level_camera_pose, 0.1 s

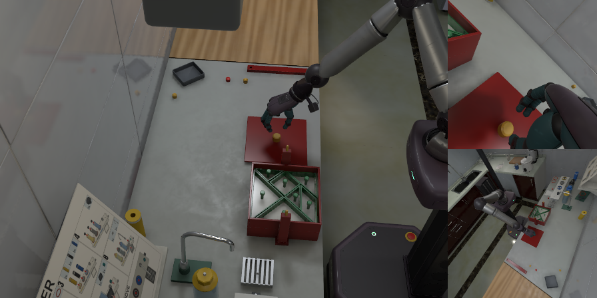R 178 1285 1188, 0 100 0, -100 0 -9, 37, tips 15 21 124, 24 72 126, 6 73 125, -10 40 66, -21 39 59. Base. Camera 1363, 0 76 65, 100 0 0
R545821547500600500400500491037t500500500i500500500m500500500r500500500l500500500 B500500500

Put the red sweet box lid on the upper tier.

R545825547500600501400500491037t500499500
